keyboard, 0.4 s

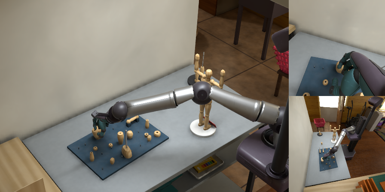R -216 1411 1551, -28 95 -13, -42 0 91, 16, tips 17 25 107, 17 69 108, 6 43 74, -10 40 66, -21 39 59. Base. Camera 1517, 0 61 79, 100 0 0

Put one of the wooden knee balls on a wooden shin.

> a8 f52 s8
